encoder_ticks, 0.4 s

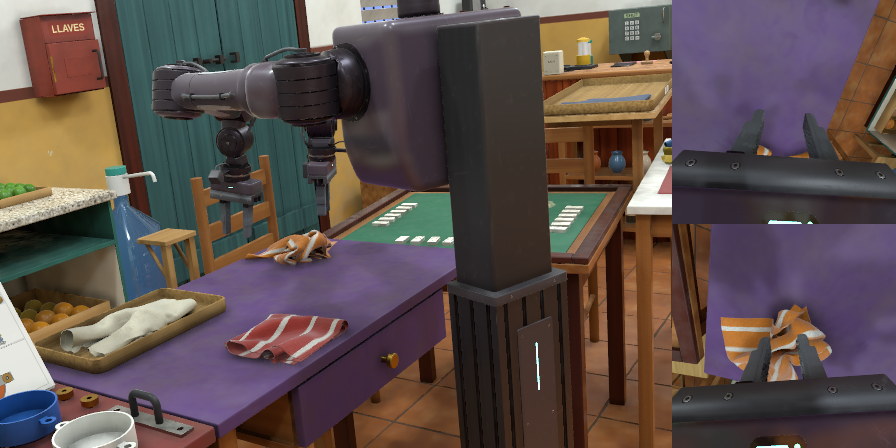R joints 96 18 -111 69 -69 10 99, 597 -101 921, 8 4 -100, -70 72 -3, 30. L joints 92 22 -104 72 -77 -2 79, 593 136 922, 12 7 -99, 87 48 14, 45. Torso joints 753. Base. Camera -1001 878 1341, 82 -52 -24, -55 -83 -11
3141,2252,787,2836,1260,2156,3171,30,3100,2294,867,2866,1174,2026,2952,45,753,0,0,2048

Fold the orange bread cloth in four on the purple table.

3142,2255,789,2842,1260,2154,3174,30,3101,2297,868,2872,1173,2024,2956,45,753,63,6,1984
